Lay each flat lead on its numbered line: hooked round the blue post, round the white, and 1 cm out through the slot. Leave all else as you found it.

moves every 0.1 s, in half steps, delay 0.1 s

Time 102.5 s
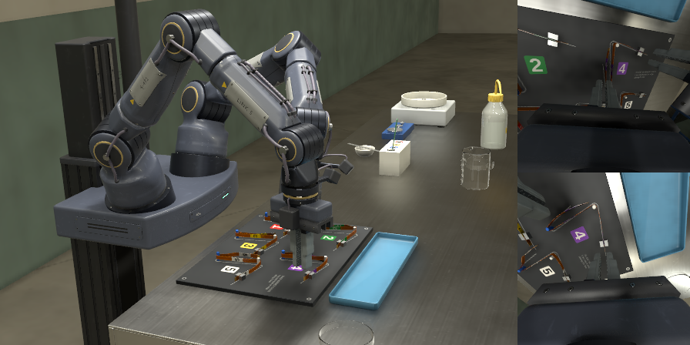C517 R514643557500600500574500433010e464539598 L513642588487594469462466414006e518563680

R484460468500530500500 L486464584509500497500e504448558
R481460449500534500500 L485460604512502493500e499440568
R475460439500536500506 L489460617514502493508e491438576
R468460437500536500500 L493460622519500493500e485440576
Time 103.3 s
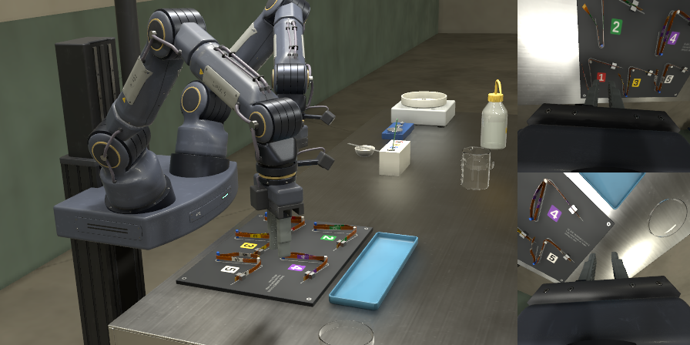C517 R502627537500600501534501406034e458538594 L510627629495599488460487409024e514539707

R462468514498526501519 L512470534513502495526
R459466528498530501500 L512466527513502495500
R454464536500536500526 L514464527511500496528
R449470540500538500500 L516470526508500497500
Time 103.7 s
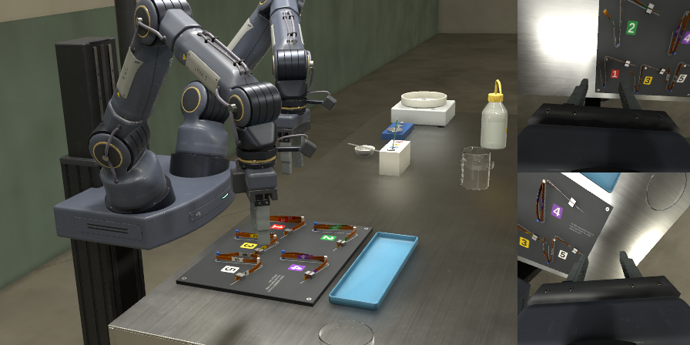C517 R495621539500600500516500401059e452532597 L513621635499600496459496409057e511535711

R448480545500540500528 L516480526503500497529
R448490549501544502500e460470536 L514490527
R449494553501548502518e460472536 L510496528500500500518
R455496551500546500500e458476530 L505500530
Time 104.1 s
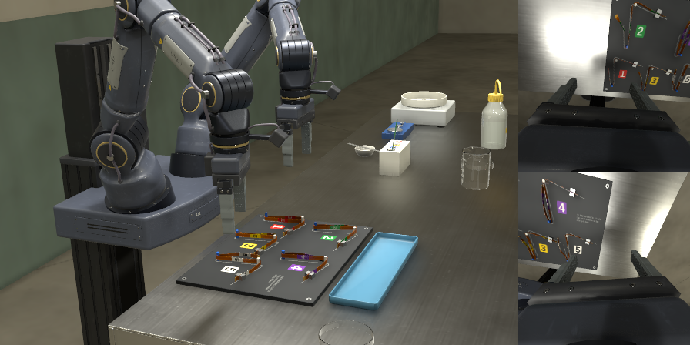C517 R483617549500600500480500402106e442524605 L517616641500600500459500409106e510533715

R466498540500536500500 L499500526
R480498522500520500500 L497498516
R493498509501508502500
hold
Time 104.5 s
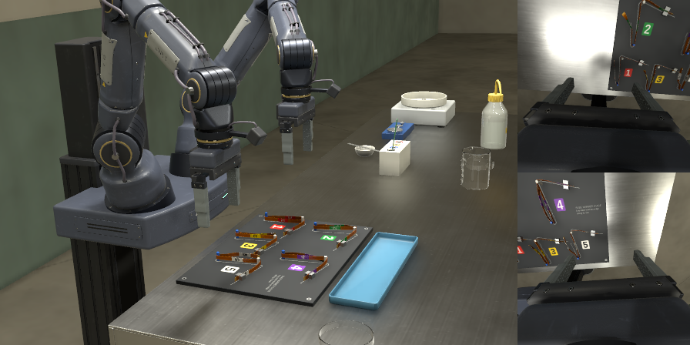C517 R477616556500600500459500409110e434520610 L517616646500600500459500409110e509531719

R499498503500500500500
hold
hold
hold
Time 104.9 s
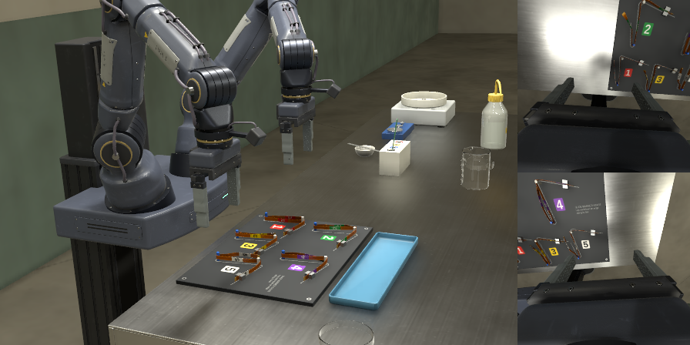C517 R477616556500600500458500409110e434520610 L517616645500600500459500409110e509531719

hold
hold
R499498504
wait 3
R516502509500492500496 L509502490500494500496
R536508517500484500476 L519508476500486500476
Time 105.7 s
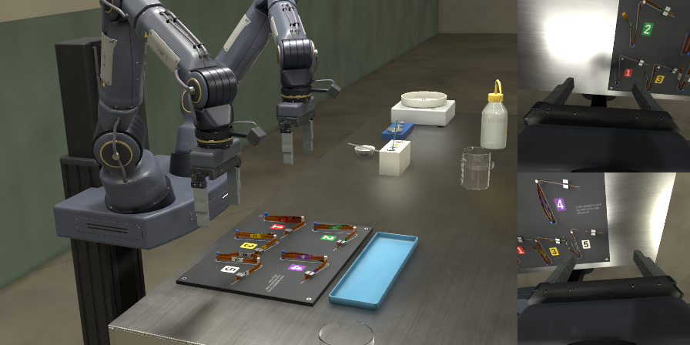C517 R477616557500600500458500409110e434520610 L517616645500600500459500409110e509531719

R554512521500478500500 L527514464500478500500e520522463
R560514523500476500460 L532514460500474500460e521526458
R558514524500476500460 L532514460499474498474e517524458
R551516522500478500460 L527514464499476498467
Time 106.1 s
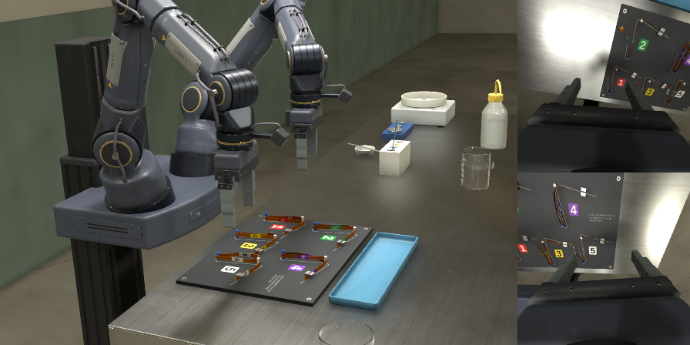C517 R487619560500600500473500404095e441521610 L523619638500600500473500404078e512535712

R550516520499478498464 L526516465500478500500
R550518520499478498460 L526518467500480500472
R550520520500478500472 L527522464497478499500
R558528524500474500476 L532528460497474499483
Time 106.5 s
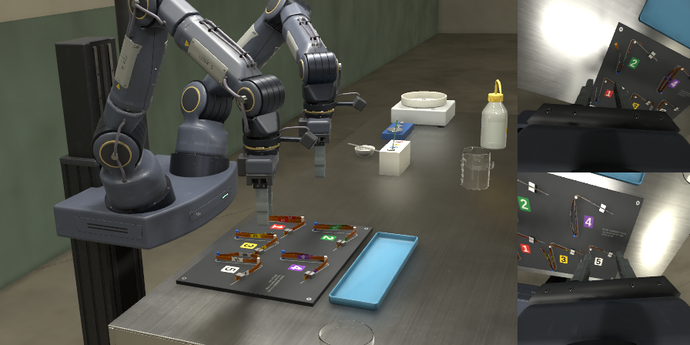C517 R499623564500600500489500401038e449524610 L529623630500600501489501401031e515540703

R567540525500470500500 L536540453500472500500
R574552528500468500500 L540552447500468500500
R574558528501468497500 L540560447499468498500
R567558527501472497500 L537560455497470499500
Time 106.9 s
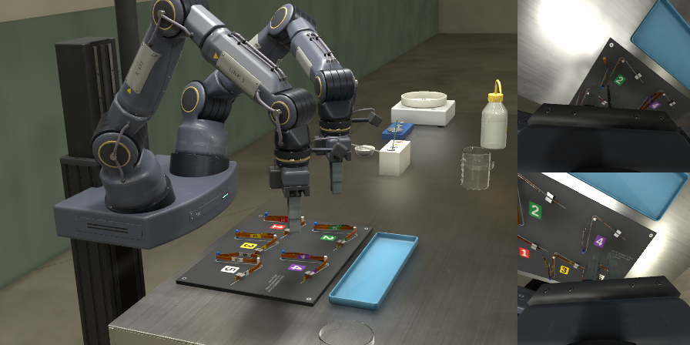C517 R511630569499600500508500400014e461531610 L536630621500600501508501400014e517549692

R546548521499480498500 L526548467497478499500
R529534515499486498500 L516532479499488498500
R516516509500492500500 L507518489499494498500
R508506504 L503508497
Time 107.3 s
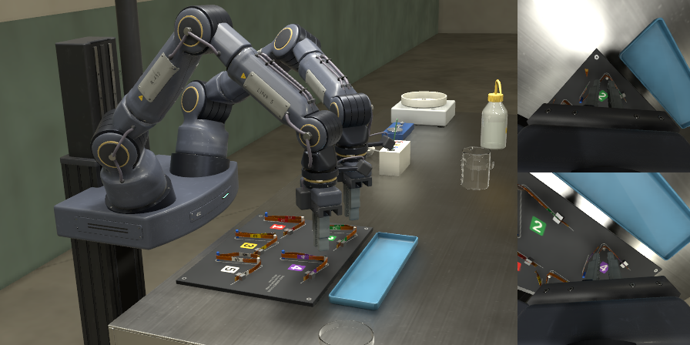C517 R524643574500600500527500404014e470538609 L543642612500600500527500404014e518559682

L503500501500498500500
R499500503499500498500
R498498501
hold
